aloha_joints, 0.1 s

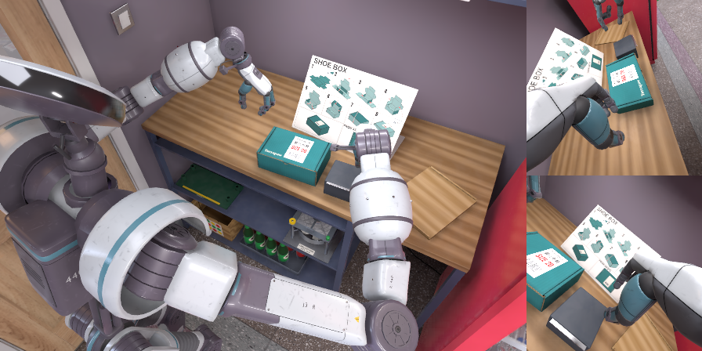R joints 55 56 -34 108 55 -61 16, 744 -303 1044, 17 7 -98, 92 35 18, 31, tips 21 23 153, 21 93 155, 9 54 93. L joints 75 33 -47 94 70 -93 -18, 722 125 1060, -11 24 -97, -42 87 26, 45, tips 22 -25 153, 30 -90 155, 6 -91 154. Torso joints 524. Base. Camera -82 -587 1953, 49 42 -77, 60 -80 -6
[1.308, 0.575, -0.813, 1.642, 1.227, -1.630, -0.308, 0.38, 0.022, -0.025, 0.153, 0.030, -0.090, 0.155, 0.006, -0.091, 0.154, 0.957, 0.975, -0.591, 1.884, 0.963, -1.058, 0.281, 0.26, 0.021, 0.023, 0.153, 0.021, 0.093, 0.155, 0.009, 0.054, 0.093, 0.524, 0.000, 0.000, 0.000]

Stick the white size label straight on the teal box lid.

done
